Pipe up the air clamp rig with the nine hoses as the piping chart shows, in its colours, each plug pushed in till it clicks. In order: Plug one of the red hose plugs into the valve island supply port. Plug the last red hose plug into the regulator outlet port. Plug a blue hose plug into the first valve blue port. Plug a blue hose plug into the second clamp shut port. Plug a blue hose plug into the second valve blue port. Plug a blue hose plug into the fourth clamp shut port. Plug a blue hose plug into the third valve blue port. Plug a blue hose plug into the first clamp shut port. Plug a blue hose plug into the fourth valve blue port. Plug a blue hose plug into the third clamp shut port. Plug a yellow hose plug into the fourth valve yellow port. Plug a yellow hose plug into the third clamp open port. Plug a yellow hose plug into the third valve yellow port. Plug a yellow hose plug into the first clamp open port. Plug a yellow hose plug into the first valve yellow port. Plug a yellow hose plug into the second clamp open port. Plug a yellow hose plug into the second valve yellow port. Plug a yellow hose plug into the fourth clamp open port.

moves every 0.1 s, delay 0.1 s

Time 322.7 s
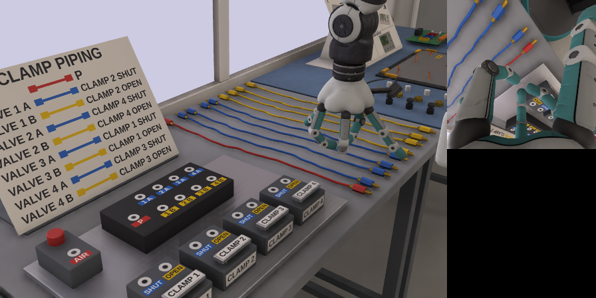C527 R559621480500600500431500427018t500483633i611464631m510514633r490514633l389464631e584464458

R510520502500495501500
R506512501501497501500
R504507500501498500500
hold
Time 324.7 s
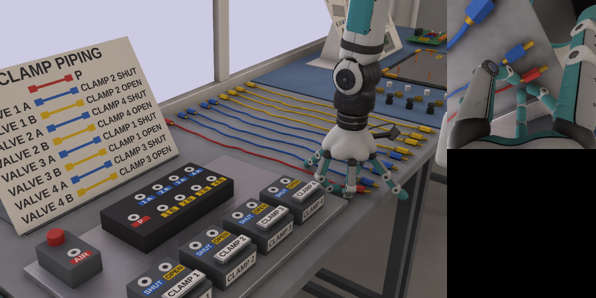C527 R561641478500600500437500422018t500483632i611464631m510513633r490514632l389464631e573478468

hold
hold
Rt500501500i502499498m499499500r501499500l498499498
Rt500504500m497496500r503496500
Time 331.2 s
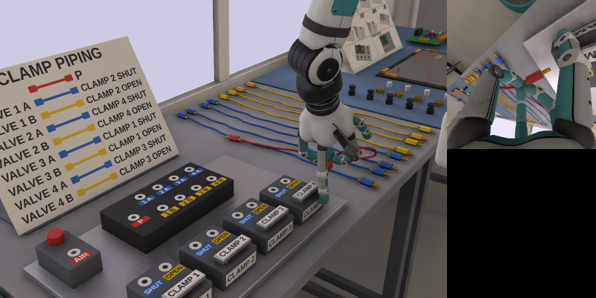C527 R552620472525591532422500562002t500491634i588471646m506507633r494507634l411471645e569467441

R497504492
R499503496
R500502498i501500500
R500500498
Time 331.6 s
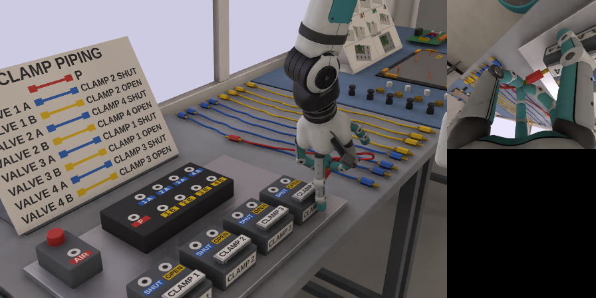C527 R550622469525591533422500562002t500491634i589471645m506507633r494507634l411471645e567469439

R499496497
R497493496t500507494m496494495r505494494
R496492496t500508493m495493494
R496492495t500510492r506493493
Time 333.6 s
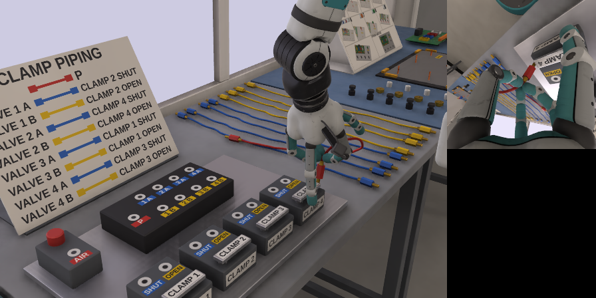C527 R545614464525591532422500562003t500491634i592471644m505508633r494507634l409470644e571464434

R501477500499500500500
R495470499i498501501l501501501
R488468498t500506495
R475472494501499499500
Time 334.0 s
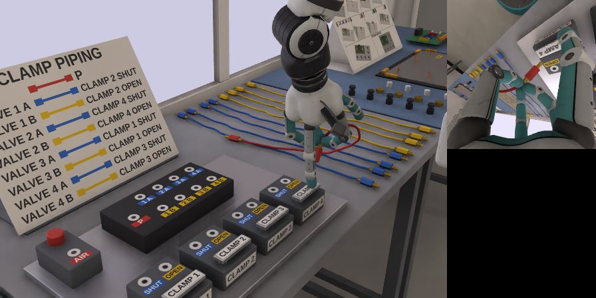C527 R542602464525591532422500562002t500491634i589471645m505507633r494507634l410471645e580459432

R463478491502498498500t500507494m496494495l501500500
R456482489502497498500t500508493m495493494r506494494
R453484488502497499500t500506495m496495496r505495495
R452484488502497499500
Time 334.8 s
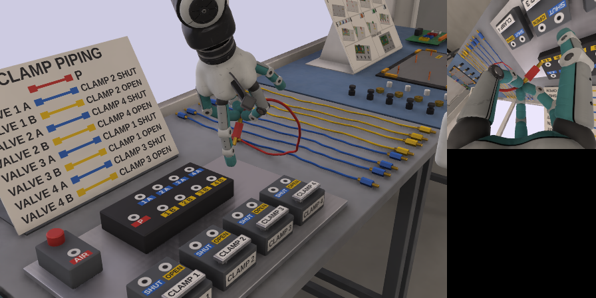C527 R501587453527588539417500556002t500491633i589471645m505507633r494507633l411471645e565468425

R452484487502497499500t500507494m496494495
R452484488502497499500t500508493m495493494r506494494
R452485488501496500500t500507494m496494495
R452491488497496503500t500508494
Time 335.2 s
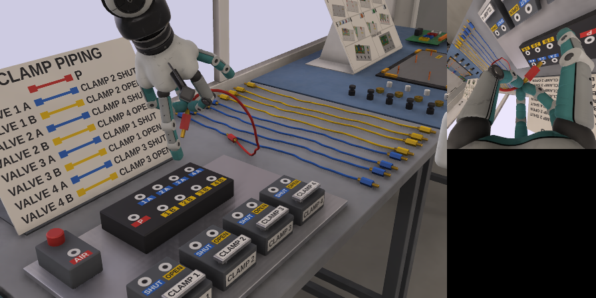C527 R479580447526587543414501551002t500491633i589471645m505507633r494507633l411471645e554479422

R455499488493497505500t500509493m495493494r507493493
R466517492t500510492m494492493r507492493
R479533495500499501500t500511491m494491492r508491492
R491542497505499498500t500511490r508491491
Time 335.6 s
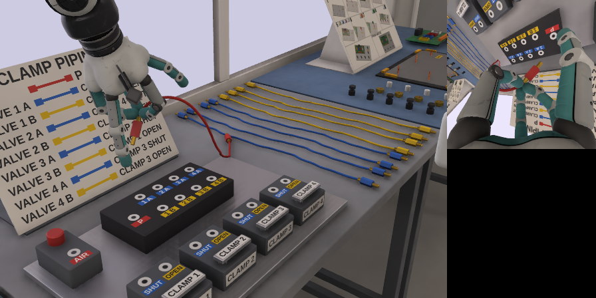C527 R463587442522590538413501549001t500492633i589471645m505507633r494506633l411471645e544494421

R498542499508499496500
R502542500506499497500t500510492m494492493r507493493
R502540500503500499500t500507495m496495496r505495495l501500500
R502531501t500506496r505496496
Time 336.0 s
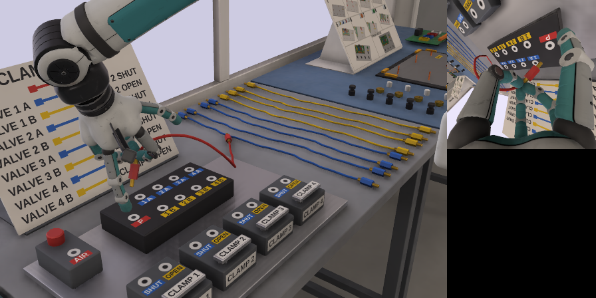C527 R462606442526585546413501549001t500491633i589471645m505507633r494506633l411471645e538509418

R502522501m497495496
R502513500t500506495l499500500
R502508500
R501502500500499501500
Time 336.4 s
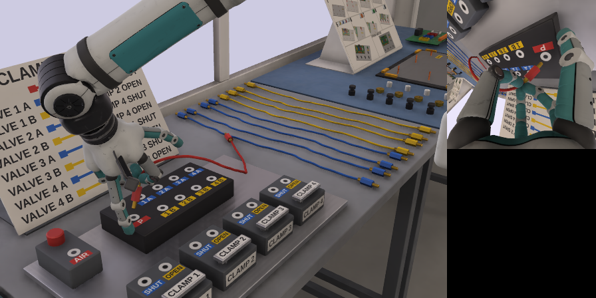C527 R462614442526585546413500549002t500491634i589471645m505507633r494506634l411471645e537513418

hold
R502499500
hold
hold
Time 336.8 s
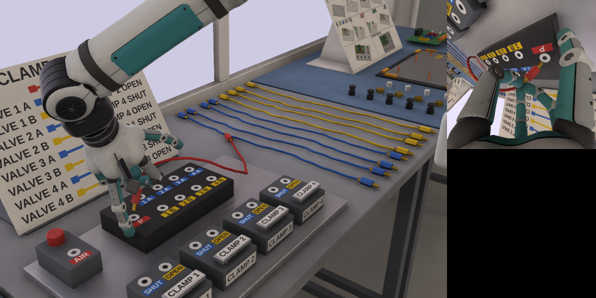C527 R462614442525585546412500548002t500491634i589471645m505507633r494506634l411471645e537513418

R502500496
R503503493
R503504496
R501504502
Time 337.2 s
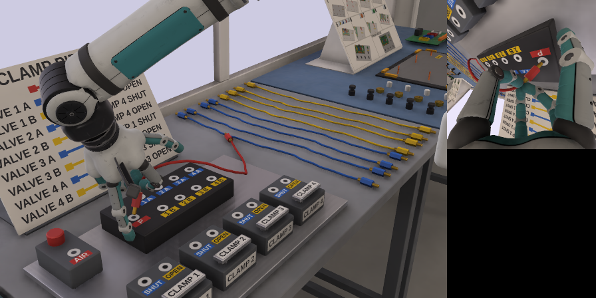C527 R462615441525585546412500548002t500491634i589471645m505507633r494506634l411471645e537513417

R500504505
R501505505
R501503502
R501501500
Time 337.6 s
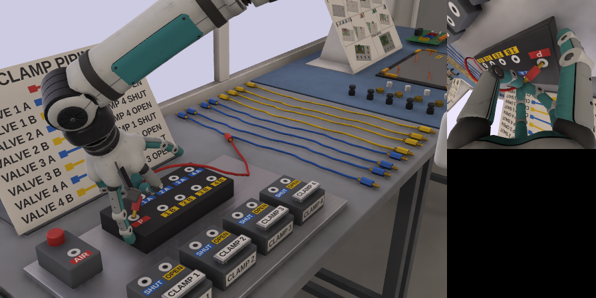C527 R462618442525585546412500548002t500491634i589471645m505507633r494506634l411471645e536515418

R501501498
R501502497r505495495
R500501495t500505496i502499499m497496497r504496496l498499499
R500499493i506498497r504497497l494498497
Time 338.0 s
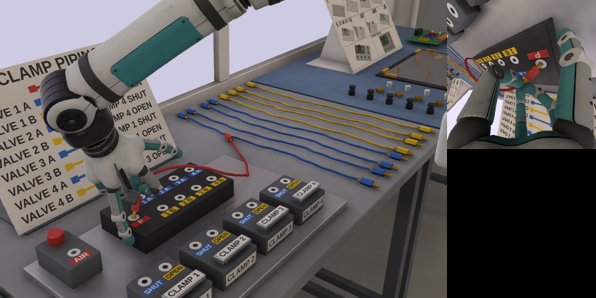C527 R462618441525585546412500548002t500491633i589471645m505507633r494506633l411471645e536516418

R499499492i509497495l491497495
R499500492i510497494m498496497l490497494
R499500493i508497495l492497495
R499501493m497495497r505496496
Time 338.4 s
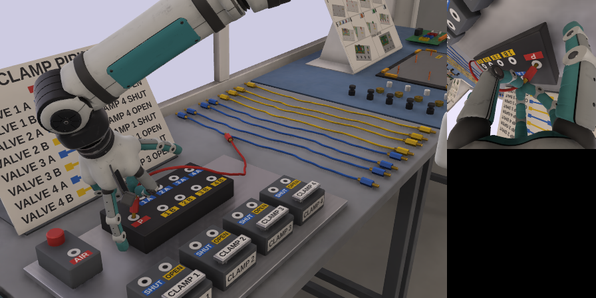C527 R460617438525585546412500548002t500491633i599468639m505507633r494506633l401468639e536518416

R499501493t500506495i502499499m497495496l498499499
R499501493t500507495m497494496r505495495l501500500
Ri498501501m496494495r506495495l502501501
R502502499t500508494i497501502m496493495r506494494l502501502
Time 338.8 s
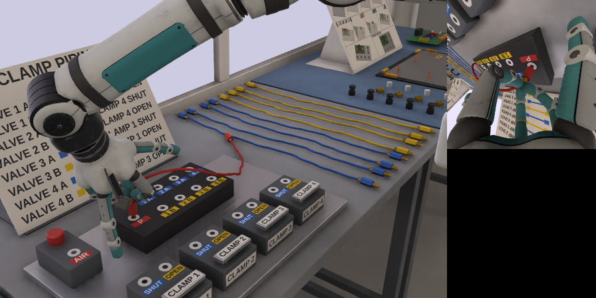C527 R459617436525585547412500548002t500491633i601467638m505508633r494506633l400467639e535520415

Ri497501502m496493494l502501502
Rt500509493i497501502l503501502
Ri497501502m495492493r507493493l502501501
Rt500510492i497501502l502501501
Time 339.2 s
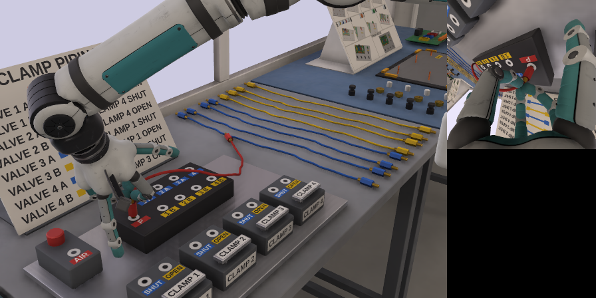C527 R459617436525585547412500548002t500491633i597468641m505508633r494506633l403468641e535520415

Ri497501502m495491492r507492492l503501502
R502503500t500511491i496501502m494491492r508492492l504501502
R502505500i496501502m494490492l504501502
R502506500t500512490i496501502r508491491
R502507499i497501502m494490492l504501502
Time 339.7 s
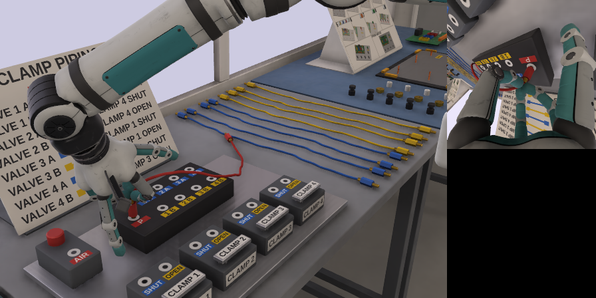C527 R459618436525585547412500548001t500492633i593470643m504508633r494506633l407470643e535520415

R502508499t500511491i497501501
R502509499i498501501
R502509500l502501501
R502509500
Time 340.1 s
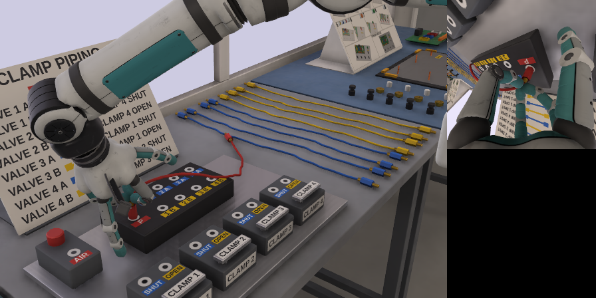C527 R459619436525585547412500548001t500492633i590471645m504508632r494506633l410471645e535522415

Rr508492492
R502509499
hold
hold
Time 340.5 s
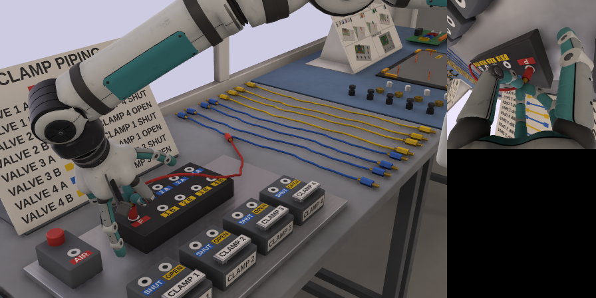C527 R459619436525585547412499548001t500491632i590471645m504507632r494505633l410471645e535522415

R502503500
R502498501
R502497501t500507494i506498497m497494495r505496495l494498497
Rt500498498i515495491m502501498r500503498l485495491
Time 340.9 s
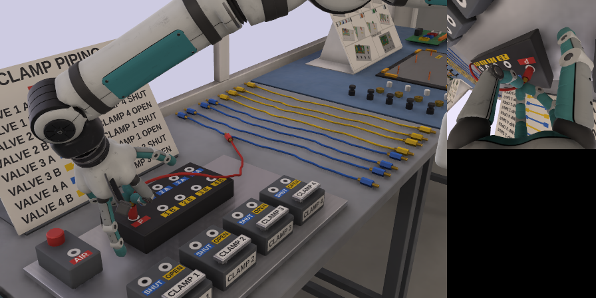C527 R459619436525585546412500548001t500491633i590471645m504507633r494506633l410471645e535521415

Rt500492500i518494489m505506500r497508500l482494489
Rt500492500i516495488m506506500r497508500l484495489
Rt500493501i511496491r497507501l489496491
Rt500497500r498503500
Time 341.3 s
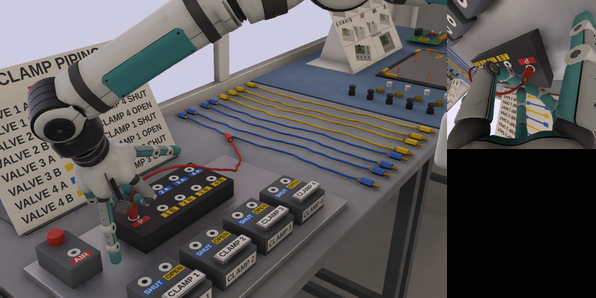C527 R459619436525585546412500548017t500483633i609465632m510513632r491513633l391464632e535521415

hold
Rt500501500i501500499
Rl499500499
hold
hold
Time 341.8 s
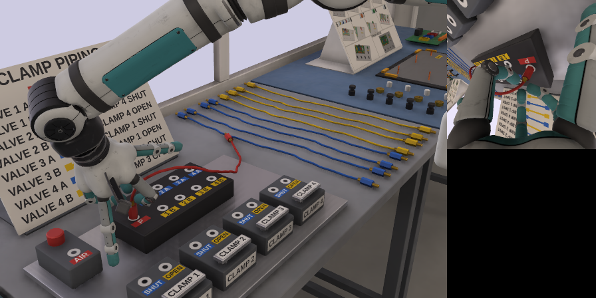C527 R459619436525585546412500548019t500483633i613463629m510514632r490514632l388464630e535520415

R501489500
R501478500l498499498
R502470500498500501500
R503466502495500503500t500498500m501502500r499501500
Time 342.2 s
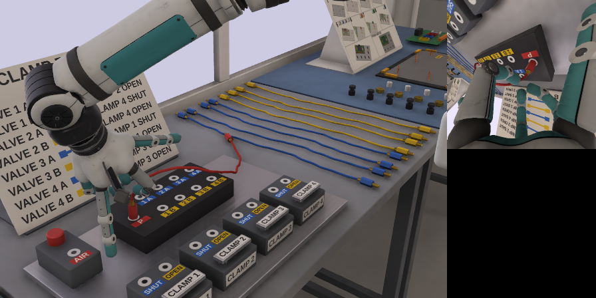C527 R459611436525586545412500548019t500483633i613463629m510514632r490514632l388463630e537514416

R504458504492500505500t500494500m503504500r497504500l499500499
R505451504489500506500t500491500m505507500r495507500
R505447505485501508500t500491500m505508500r495507500
R506447509482502510500
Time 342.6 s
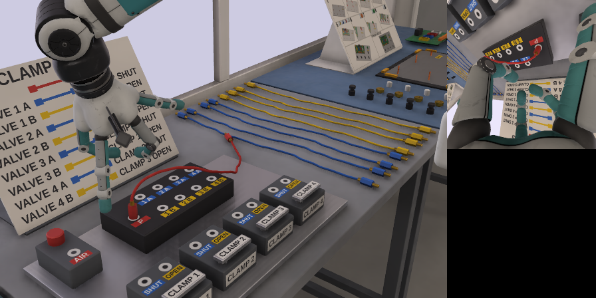C527 R460591438516594530412500548033t500475633i613463629m514519632r486520632l388464630e545493421

R509452518481506511500
R514462527482512511500
R519481537488519508500l498499498
R522500545494525505500
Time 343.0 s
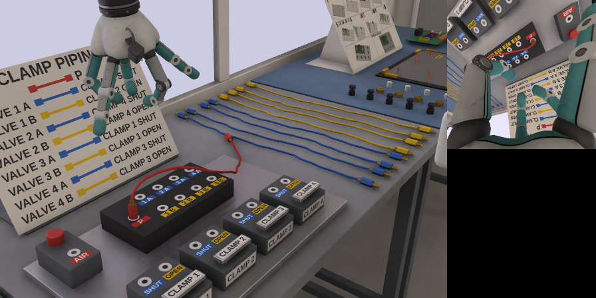C527 R465576449503600505422500563040t500472633i613463629m516523632r484522632l389464631e557476432

R522512547497527502500
R522515547499527501500l499500499
R523516546500527500500
R524515546500527500500
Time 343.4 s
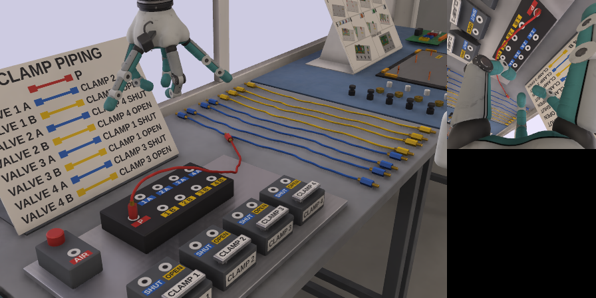C527 R474582469502600501455500589040t500472633i613463629m516523632r484522632l388464630e561475442

R523516547501527501500
R523516547501527500500t500502500m499499500r501499500
R522516546500527500500t500506500m497496500r503496500
R522516546500527501500t500509500m495493500r505493500
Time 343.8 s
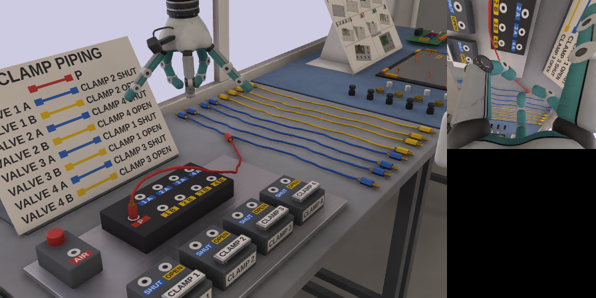C527 R483590490502600500496500600037t500474633i613463629m516522632r485521632l389464631e562477452

R523516546501527501500t500505500m494492500r503496500
R523515546501527501500t500504500m497496500r503496500
R522515546501527501500t500500499m500499500r500499500
R523516546501527500500t500503498i498500502m499499498r502497498l499500499
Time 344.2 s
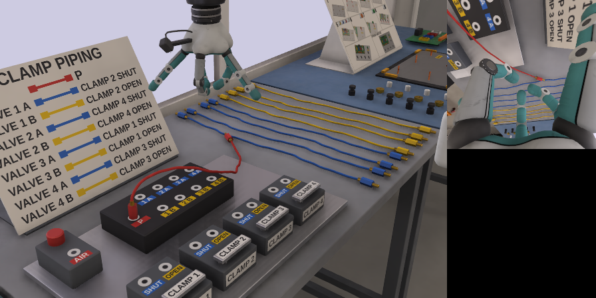C527 R492597511501600500537500593023t500480633i613463629m511516633r488516633l389464631e564482462

R523518545501528500500t500501500i499500500m499499500r501499500l498499498
R521521543501528501500t500501500m499499500r501499500
R518528536501529501500t500504498i498501502m497496498r503497498l501500500
R514536528501530500500t500501500i502499498m500499500r500500501l499500499
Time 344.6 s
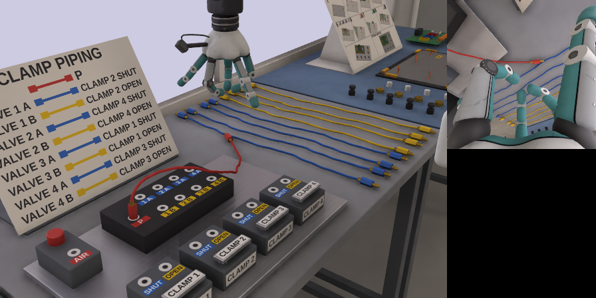C527 R501608530500600500574500568020t500482632i609464633m510514632r490514632l388464630e565490473

R509542516501528500500t500501499i503499497m499499499r501499499
R504544506501525501500t500504498i501500499m498496498r502496498l500500499
R502535500501519501500t500500501i503499497m500500501r500499500l497499497
R502523499501513500500t500502499i501500499m499498499r501498499l499499499
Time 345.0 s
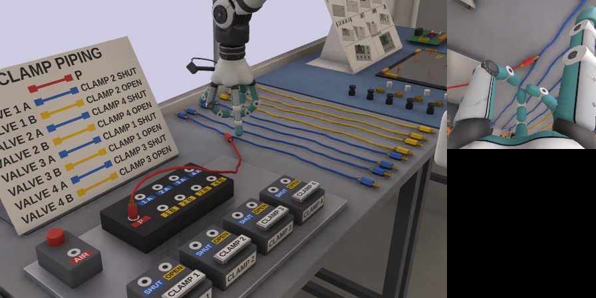C527 R503626534500600500593500536013t500486630i609465633m508512631r491512631l392465633e563501479

R501513499500508500500t500497502i504499496m502502502r499502502
R501508499500504500500t500498502l496499496
hold
R501500500
